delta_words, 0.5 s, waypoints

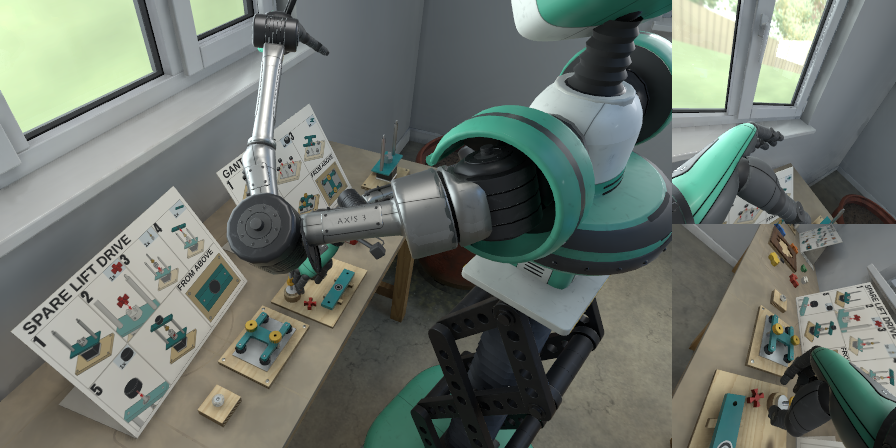R -62 760 674, -16 97 18, -75 0 -66, 19, tips 15 22 124, 15 70 125, 6 43 74, -10 40 65, -21 39 59. L -69 295 925, 49 54 69, 74 15 -65, 96, tips 15 12 123, 21 -106 124, 4 -106 125, -13 -107 122, -28 -104 102. Base. Camera 844, 0 65 76, 100 0 0

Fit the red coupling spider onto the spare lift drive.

R down 22 tipaway 0 open 5t500497501i500504501m500500501r500500501l500500500 L right 1 B500500500
